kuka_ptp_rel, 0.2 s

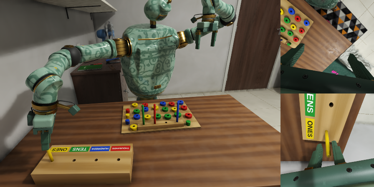R joints 113 69 -108 55 -127 99 -127, 485 -681 128, -3 -25 -97, 99 -14 1, 24. L joints 133 41 -83 116 -104 129 -147, 381 158 337, 0 0 -100, 0 100 0, 110. Torso joints 216. Camera 996 -588 477, -81 42 -42, 48 87 -5

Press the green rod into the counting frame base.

R: PTP_REL {A1 1.34, A2 1.19, A3 0.27, A4 8.02, A5 -2.25, A6 3.34, A7 6.81}
